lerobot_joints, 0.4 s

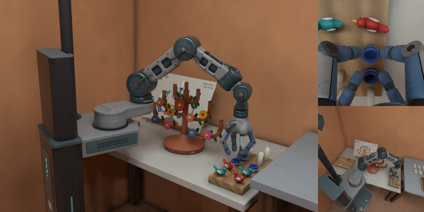R joints -6 59 43 88 0 49 -117, 491 -339 93, 0 0 -100, 45 89 0, 50, tips 0 -34 157, 35 0 157, 0 34 157, -34 0 157. Torso joints 574. Base. Camera -502 -1307 712, 50 81 -30, 85 -52 2
{"j1.pos": -5.5, "j2.pos": 58.8, "j3.pos": 42.6, "j4.pos": 88.1, "j5.pos": -0.2, "j6.pos": 49.3, "j7.pos": -116.6, "grip.pos": 31, "thumb_x.pos": 0.0, "thumb_y.pos": -34.3, "thumb_z.pos": 157.2, "index_x.pos": 34.6, "index_y.pos": 0.0, "index_z.pos": 157.0, "middle_x.pos": 0.0, "middle_y.pos": 34.2, "middle_z.pos": 157.1, "ring_x.pos": -34.2, "ring_y.pos": 0.0, "ring_z.pos": 156.9, "t1.pos": 574.4, "forward.pos": 0.0, "left.pos": 0.0, "turn_left.pos": 0.0}

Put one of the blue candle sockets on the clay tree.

{"j1.pos": -5.3, "j2.pos": 58.7, "j3.pos": 46.1, "j4.pos": 88.7, "j5.pos": -0.2, "j6.pos": 45.2, "j7.pos": -116.8, "grip.pos": 31, "thumb_x.pos": 0.0, "thumb_y.pos": -34.4, "thumb_z.pos": 157.2, "index_x.pos": 34.1, "index_y.pos": 0.0, "index_z.pos": 156.9, "middle_x.pos": 0.0, "middle_y.pos": 34.5, "middle_z.pos": 157.2, "ring_x.pos": -34.2, "ring_y.pos": 0.0, "ring_z.pos": 156.8, "t1.pos": 574.4, "forward.pos": 0.2, "left.pos": 0.0, "turn_left.pos": 0.0}
